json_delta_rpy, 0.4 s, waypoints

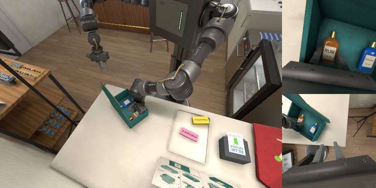R 547 -196 248, 16 25 -95, 66 -75 -8, 30. L 536 113 20, 21 -1 -98, -5 -100 0, 45. Base. Camera 754 509 852, -34 -49 -80, -75 65 -8

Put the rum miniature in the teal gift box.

{"right": {"position": {"x": -0.2, "y": 0.0, "z": 0.1}}, "left": {"position": {"x": -0.2, "y": 0.4, "z": -0.2}, "grip": 0.55}, "base": {"forward": -0.1, "left": 0.0, "turn_left": 0.0}}
